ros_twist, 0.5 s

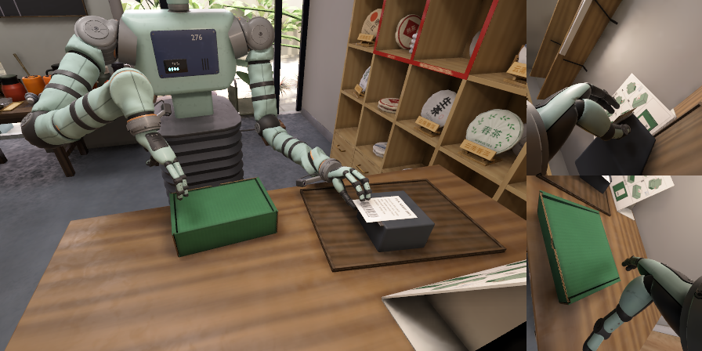R 464 -114 996, -7 -17 -98, 87 47 -14, 81, tips 13 -31 89, 18 110 90, 3 111 91. L 611 300 946, 90 6 -44, -44 -3 -90, 33, tips 13 -17 104, 18 -62 105, 3 -62 105. Base. Camera 999 -61 1336, -79 26 -55, 32 95 0

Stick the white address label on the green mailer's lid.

right_twist: {linear: {x: 0.000, y: 0.000, z: 0.000}, angular: {x: 0.00, y: 0.00, z: 0.00}}
right_gripper: {position: 0.081}
right_thumb: {thumb_x: 0.000, thumb_y: 0.000, thumb_z: 0.000}
right_index: {index_x: 0.000, index_y: 0.000, index_z: 0.000}
right_middle: {middle_x: 0.000, middle_y: 0.000, middle_z: 0.000}
left_twist: {linear: {x: 0.001, y: 0.003, z: -0.001}, angular: {x: 0.00, y: 0.00, z: 0.00}}
left_gripper: {position: 0.033}
left_thumb: {thumb_x: 0.000, thumb_y: 0.000, thumb_z: 0.000}
left_index: {index_x: 0.000, index_y: 0.000, index_z: 0.000}
left_middle: {middle_x: 0.000, middle_y: 0.000, middle_z: 0.000}
cmd_vel: {linear: {x: 0.000, y: 0.000}, angular: {z: 0.000}}
